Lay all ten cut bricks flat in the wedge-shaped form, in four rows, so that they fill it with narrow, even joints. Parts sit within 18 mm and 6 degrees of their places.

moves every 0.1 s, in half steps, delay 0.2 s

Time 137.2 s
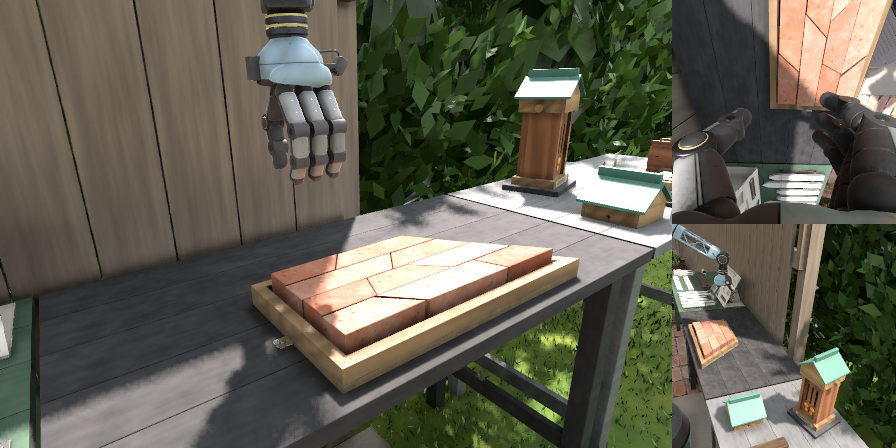C519 R484528416500600500555500417089t500443676i530555678m500555678r470555678e520413316

hold
hold
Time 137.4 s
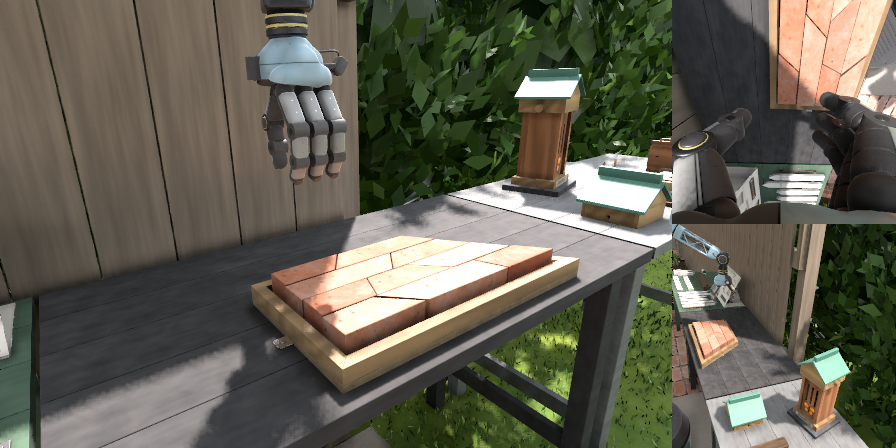C519 R484528416500600500555500417089t500443676i530555678m500555678r470555678e520413316

done
